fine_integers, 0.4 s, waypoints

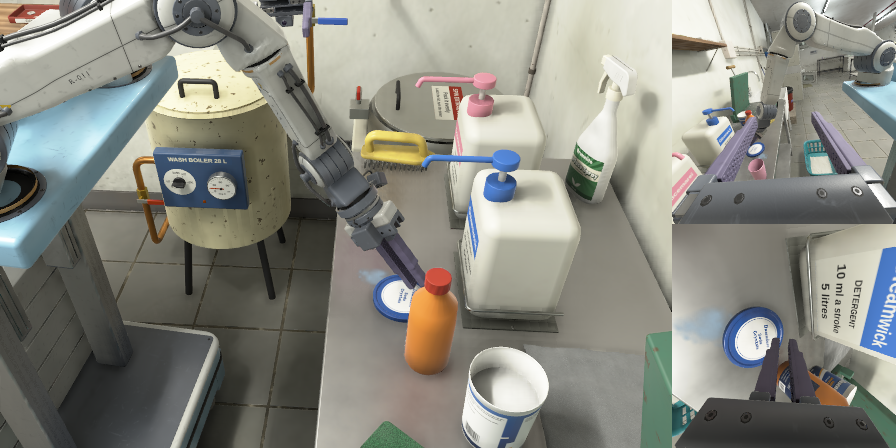R 851 -54 51, 61 -16 -77, 74 -21 64, 12. L 580 224 328, 17 -98 -7, -98 -17 -7, 80. Camera 834 -744 744, -12 75 -65, 99 16 0
85127,-5419,5104,20249,15371,5622,1224,57953,22440,32783,13587,-12323,13484,8000

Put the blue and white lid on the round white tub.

85115,-5335,3901,20151,15441,5576,1224,57941,22443,32799,13580,-12322,13486,8000
